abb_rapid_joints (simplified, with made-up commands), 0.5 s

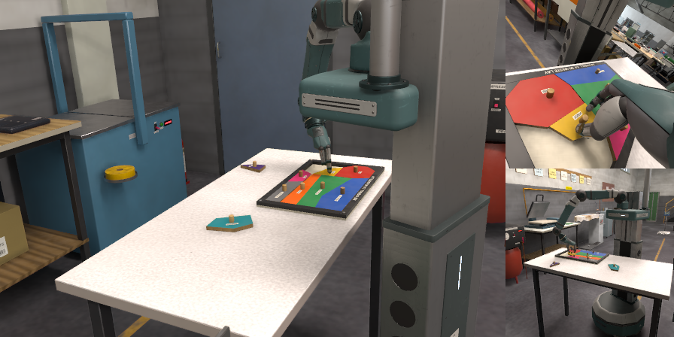R joints 33 82 67 69 -160, 405 -257 836, -16 -14 -98, -66 75 0, 18, tips 15 24 124, 15 70 125, 7 43 71. Torso joints 830. Base. Camera -569 985 1369, 70 -64 -32, -69 -72 -5
MoveAbsJ [33.3,82.2,67.0,69.3,-160.4], v10, fine, tool0;
g_MoveTo 18.0;
Set_thumb [15.3,23.6,124.5];
Set_index [15.2,69.8,125.3];
Set_middle [6.7,43.5,71.3];
Set_torso [829.7];
Set_base [0.0,0.0,0.0];

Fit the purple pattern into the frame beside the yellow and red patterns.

MoveAbsJ [30.8,76.0,72.1,66.5,-150.9], v100, fine, tool0;
g_MoveTo 17.3;
Set_thumb [15.2,23.9,124.5];
Set_index [15.2,69.7,125.2];
Set_middle [6.6,43.5,73.8];
Set_base [-0.2,0.0,0.0];
